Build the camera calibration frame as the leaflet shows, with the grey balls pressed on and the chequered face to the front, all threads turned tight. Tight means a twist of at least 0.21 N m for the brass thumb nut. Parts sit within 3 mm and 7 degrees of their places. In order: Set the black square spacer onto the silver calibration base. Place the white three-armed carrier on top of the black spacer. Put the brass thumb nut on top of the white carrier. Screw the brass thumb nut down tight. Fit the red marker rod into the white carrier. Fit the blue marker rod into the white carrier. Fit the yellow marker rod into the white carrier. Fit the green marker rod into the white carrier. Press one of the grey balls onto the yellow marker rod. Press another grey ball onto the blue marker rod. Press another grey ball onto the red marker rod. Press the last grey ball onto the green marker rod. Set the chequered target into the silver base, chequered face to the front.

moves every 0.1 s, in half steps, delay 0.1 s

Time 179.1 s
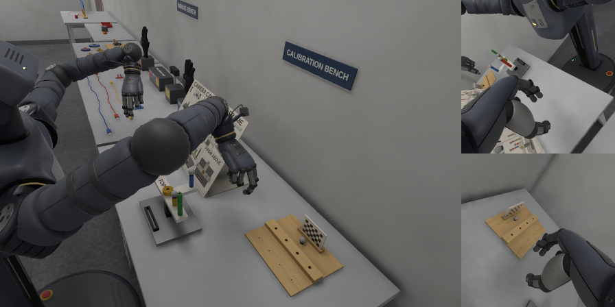C534 R523632407500600500570500429044t515517624i524576625m506576625r490540566l479539560e480568351 L412628507500600500484500599046t515484625i524423625m506423625r490459566l479461560e339606526

R593536468500512500500e535556498
R593538468499512498500e532556503
R593540468499510498500e531560505
R591542469499510498500
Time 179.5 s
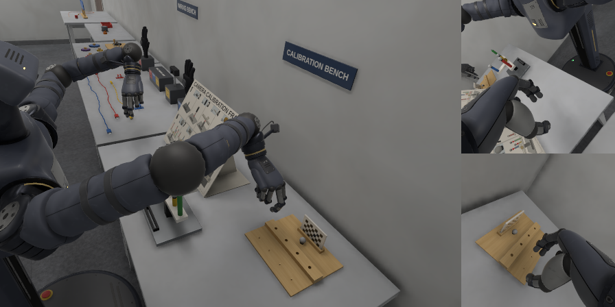C534 R543640400499600500564500423044t515517624i524576625m506576625r490540566l479539560e487580351 L412628507500600500484500599046t515484625i524423625m506423625r490459566l479461560e339606526

R587546470501510498500e524560518
R576544475501508498500e520560519
R565542479499508498500
R548538486499506498500
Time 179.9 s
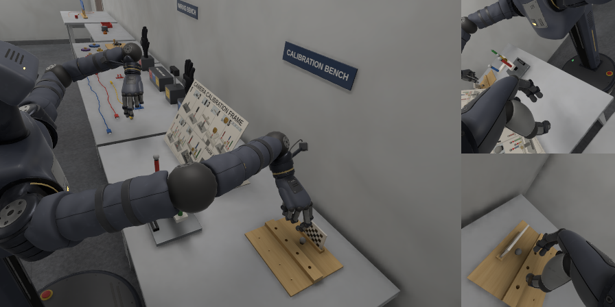C534 R561649394499600500558500419044t515517624i524576625m506576625r490540566l479539560e491592356 L412628507500600500484500599046t515484625i524423625m506423625r490459566l479461560e339606526

R535534492501504498500
R520526496
R508518498500502500500
R502510499
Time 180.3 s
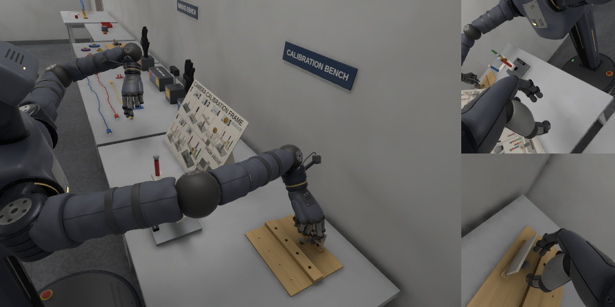C534 R567656392500600500556500417044t515517624i524576625m506576625r490540566l479539560e492598360 L412628507500600500484500599046t515484625i524423625m506423625r490459566l479461560e339606526

hold
hold
hold
R500510500t500504500i500496500m500496500
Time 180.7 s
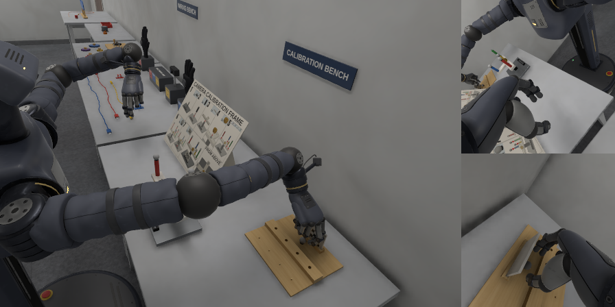C534 R567657392500600500556500417044t515517624i524576625m506576625r490540566l479539560e492598360 L412628507500600500484500599046t515484625i524423625m506423625r490459566l479461560e339606526

R500520500t500505500i500495500m500495500
R500528500t500505500m500495500
R500526500t500504500i500496500m500495500
R500522500t500504500i500496500m500495500
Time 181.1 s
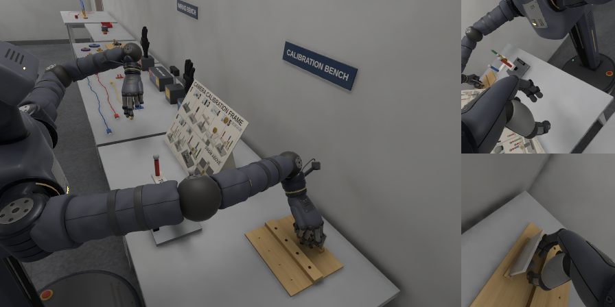C534 R567662392500600500556500417033t515523625i524571625m506570625r490540566l479539560e493601360 L412628507500600500484500599046t515484625i524423625m506423625r490459566l479461560e339606526

R500514500t500504500i500496500m500495500
R500506500t500505500i500496500m500495500
Rt500505500i500496500m500495500
Rt500505500i500496500m500495500
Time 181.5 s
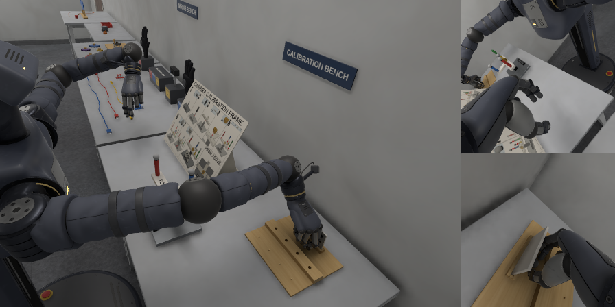C534 R567664392500600500556500417022t515528625i524566625m506564625r490540566l479539560e493602360 L412628507500600500484500599046t515484625i524423625m506423625r490459566l479461560e339606526

Rt500505500i500495500m500495500
Rt500505500i500495500m500495500
Rt500505500i500495500m500495500
Rt499500500i500495500m500500499
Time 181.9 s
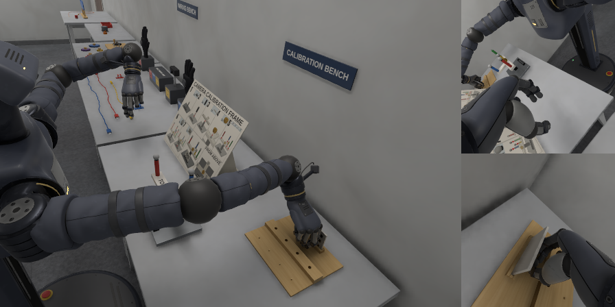C534 R567664392500600500556500417012t516532625i524560626m506559626r490540566l479539560e493602360 L412628507500600500484500599046t515484625i524423625m506423625r490459566l479461560e339606526

Rt500507498i499498499m500497499
Rt501514495i498496498m500495497r500500497l500501498
Rl501500497
Ri499495498r500500497l501501497
